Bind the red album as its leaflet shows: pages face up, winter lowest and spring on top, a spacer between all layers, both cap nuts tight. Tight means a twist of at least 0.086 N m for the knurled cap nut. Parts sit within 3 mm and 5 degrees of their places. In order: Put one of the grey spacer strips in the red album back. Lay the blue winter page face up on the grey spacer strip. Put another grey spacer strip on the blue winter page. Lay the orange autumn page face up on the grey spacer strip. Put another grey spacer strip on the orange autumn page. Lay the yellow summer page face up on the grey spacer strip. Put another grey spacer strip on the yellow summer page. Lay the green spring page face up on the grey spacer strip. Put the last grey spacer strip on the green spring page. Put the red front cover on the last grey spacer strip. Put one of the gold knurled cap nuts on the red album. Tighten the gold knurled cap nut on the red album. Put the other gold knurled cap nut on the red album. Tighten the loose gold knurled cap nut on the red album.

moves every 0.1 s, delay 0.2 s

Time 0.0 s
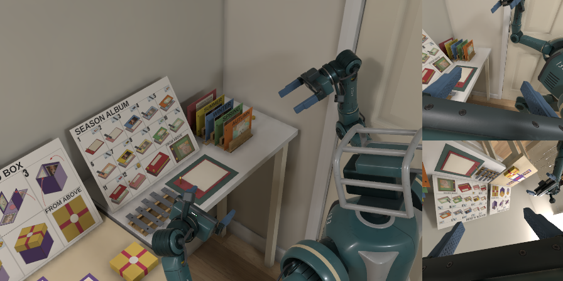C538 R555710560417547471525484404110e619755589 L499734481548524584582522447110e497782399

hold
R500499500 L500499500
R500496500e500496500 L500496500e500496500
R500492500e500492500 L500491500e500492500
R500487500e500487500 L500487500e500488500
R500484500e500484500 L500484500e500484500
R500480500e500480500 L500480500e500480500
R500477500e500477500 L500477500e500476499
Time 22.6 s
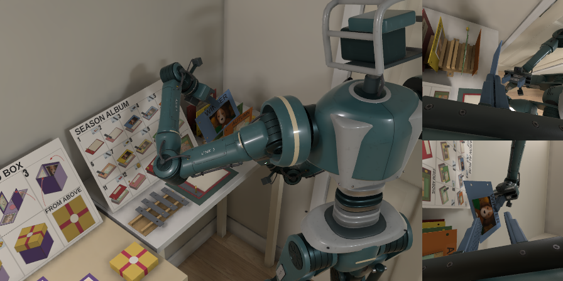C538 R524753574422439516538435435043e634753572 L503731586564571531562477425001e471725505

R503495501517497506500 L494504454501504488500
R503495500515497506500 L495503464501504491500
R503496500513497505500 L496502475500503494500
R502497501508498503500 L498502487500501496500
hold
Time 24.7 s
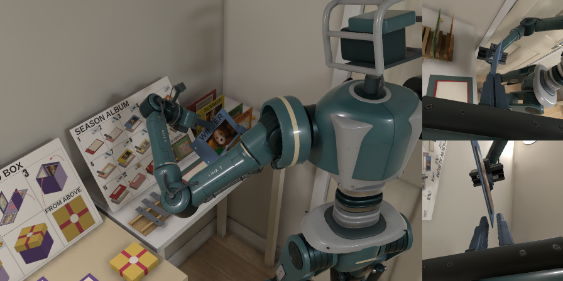C538 R519739569432428487551466421012e623744578 L499733561580554527550466421001e477732480

hold
hold
L500500500500500500527
hold
hold
hold
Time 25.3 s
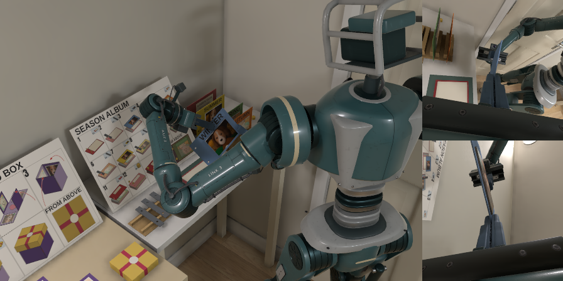C538 R519739569432428487551466421001e623744577 L499733561580554527550466420004e477732480

hold
hold
L496497499e496493498
L488492496e492484495
R499503501497501498500 L481492493499497501500e494485491
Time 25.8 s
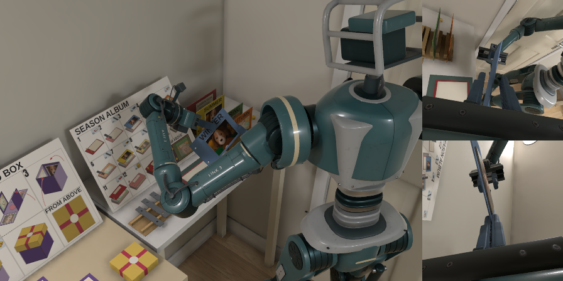C538 R519739569432428487551466421001e623744577 L499733561580554527550466420028e477732480

R498509502491502495500 L479497490497492502500e500494488
R497514503487504493500 L481504489496488503500
R496516503485504492500 L485511490495486504500
R496516502485504492500 L487515491494484504500
R496517503485504491500 L488516491494483504500
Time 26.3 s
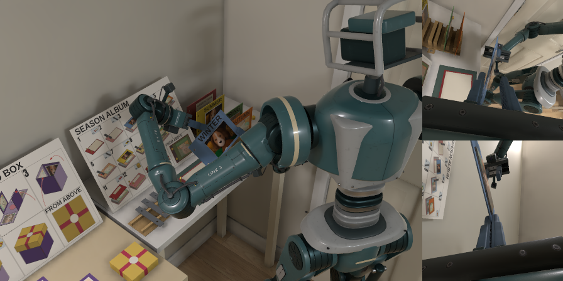C538 R519742570428431495547456423001e626747576 L491730557576556532557465426028e476728475

R496517503484504491500 L487515490494484504500
R497518502484504491500 L487515489494484504500
R497518502485505491500 L487515490495484504500
R497518502485504491500 L487515490495484504500
R497517502485504492500 L487515489494484504500
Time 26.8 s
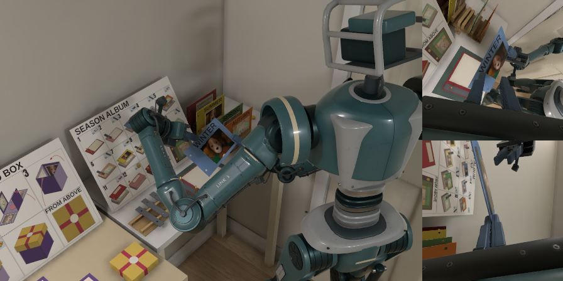C538 R516752571418447522531427439001e631753570 L483739551558567547580463453028e484733466

R497518503485505492500 L487515489494483505500
R496518502484505491500 L487515489494483505500
R497518501484504491500 L487515489494484504500
R498519501485504491500 L487516489495484504500
R498519501485504491500 L486516488495484504500
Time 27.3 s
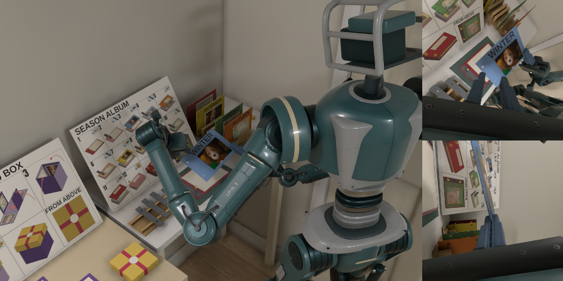C538 R514762573414471541512409461001e634759560 L476747545535576554593468485028e493737458

R498517500485504492500e499504485 L486515488494483504500
R498517500486504493500e497501493 L487515488494483504500
R498513501490503495500e496499499 L487515488494484504500
R499506500495501497500 L487515488494484504500
L486515487494483504500
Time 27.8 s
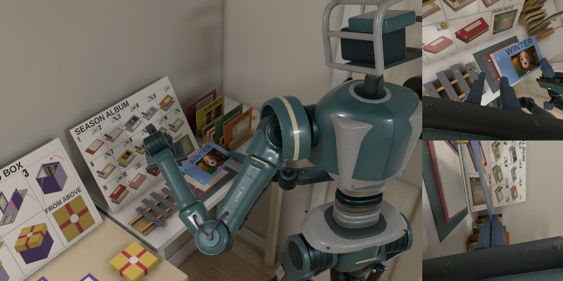C538 R513771573414497552495401487001e634762552 L468756538512584553595475518028e501738452

L487514487495484504500
L487514487495484504500
L487515486494483504500
L487515486494483504500
L487514486494484504500
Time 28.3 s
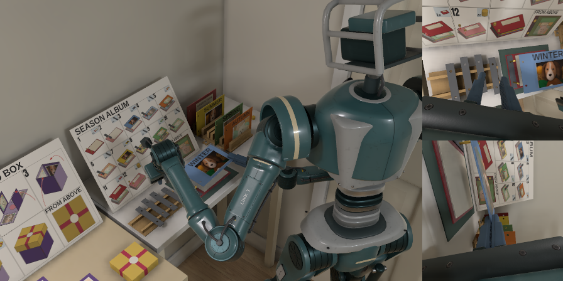C538 R513773573415502552493401492001e634762552 L461764531490589545587485548028e506739449

L488513487495485504500
L489513487495485504500
L492509491496489503500
L496504496498495501500
hold
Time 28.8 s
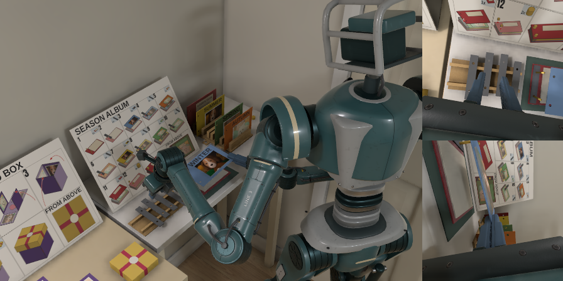C538 R513773573415502553493401492001e634762552 L454771524472591529569498572028e510741448

hold
hold
R493501498500499500500e492496505 L496507495
R486503496500498500500e485493510 L492515490
R488505497e487493510 L490522486500500501500
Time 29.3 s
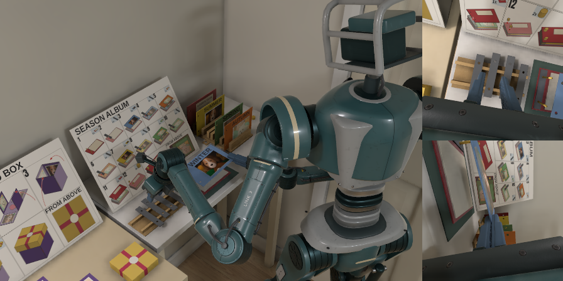C538 R513773573415502552493401492001e634762552 L453772523470592527566500575028e510741449

R494506498e492495507 L490524485
R499506500e496496506 L493519488
R500508500e497497505 L496515493
R500511500 L498513498
R500513500 L500511500
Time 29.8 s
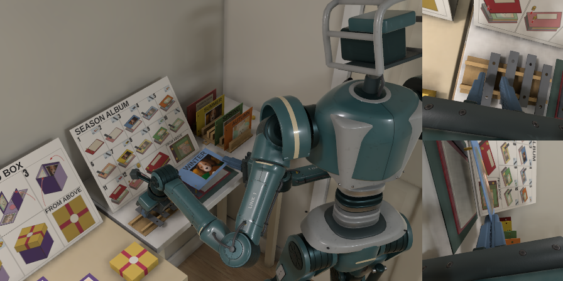C538 R509776572414502551493401492001e628759556 L449783516469591527566500575028e515742447

R500514500e495497502 L500507500
R500513500
R500508501
hold
hold
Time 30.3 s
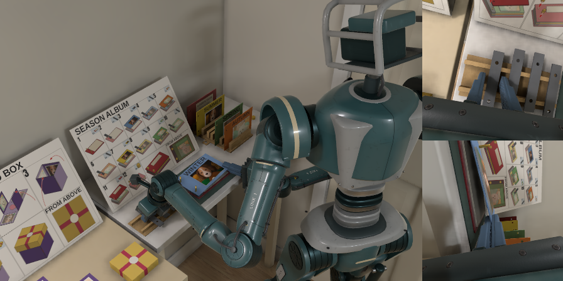C538 R508783572414502551493401492001e626758557 L448787516469591526566500575028e516743447

hold
R500500500500500501512 L500500500500500500485
hold
hold
hold
R503500498 L500495500
